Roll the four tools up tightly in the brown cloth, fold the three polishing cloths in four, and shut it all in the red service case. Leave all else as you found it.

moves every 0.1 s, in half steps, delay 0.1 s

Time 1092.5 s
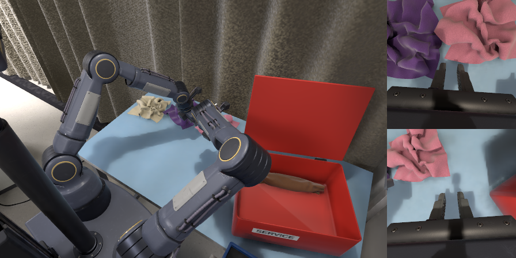C546 R529692422528591531575500434022e530610335 L503705459526594522566500424021e430604419

R510544537502504498500e512540543
R509536531
R506530525502502500500
R503518518
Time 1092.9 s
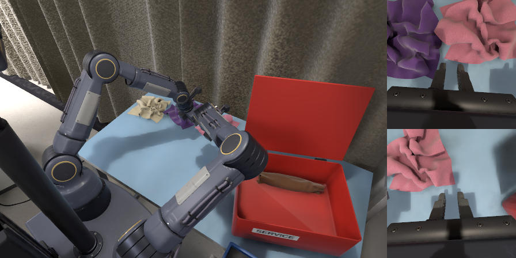C546 R531700429529590531573499432022e531615341 L503705459526594522566500424021e430604419

R502512510502500500500
hold
R500500500
hold
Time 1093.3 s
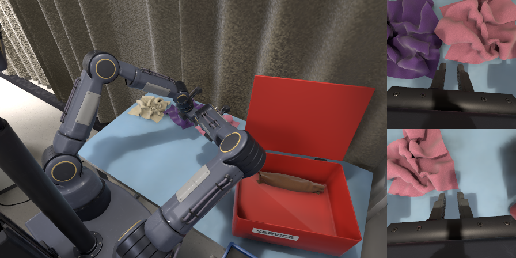C546 R531703432530590532573500432022e531618344 L503705459526594522566500424021e430604419

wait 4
R500500498
hold
hold
R500502500 L500502500
R502506502498502502500 L502504502498502502500
R505512505495502505500 L505510503
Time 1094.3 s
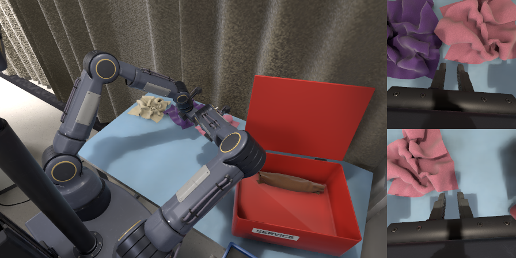C546 R532704432529590531573500431022e531618344 L504705459525594521565500424021e430605420

R508516509491502508500 L509514505496504503500
R510522512490502510500 L511518504497506505500
R510524512490502510500 L511518506497506505500
R510524510491502508500 L509520507497504505500
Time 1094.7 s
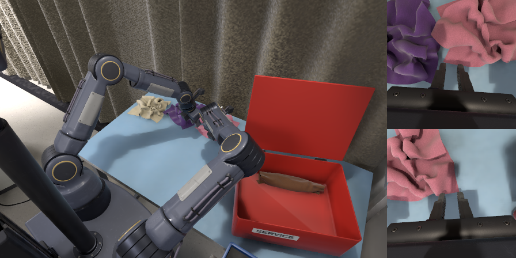C546 R534709435524594524572500430022e533624348 L506709461523596518563500422021e433609422

R508520509493502507500 L507518507498504502500
R505518507 L507518505498502502500
R503516506 L505514503
R503514504 L502514502
